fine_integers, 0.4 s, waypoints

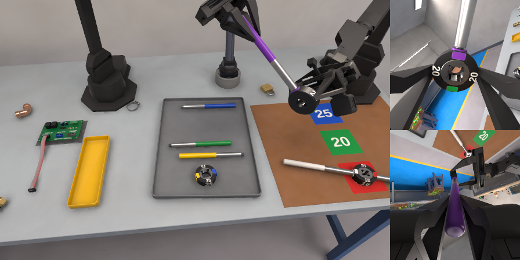R 343 -7 385, 53 63 -57, -67 72 17, 15. L 431 104 274, 75 -67 1, -45 -51 -73, 59. Camera 839 -132 647, -67 -1 -75, 2 100 -2
34258,-734,38451,-7265,21215,5985,1536,43108,10409,27415,-15538,15164,-21836,5940

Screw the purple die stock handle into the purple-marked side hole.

34422,-1037,38279,2221,23824,9973,536,43108,10409,27415,-15533,15164,-21828,4939
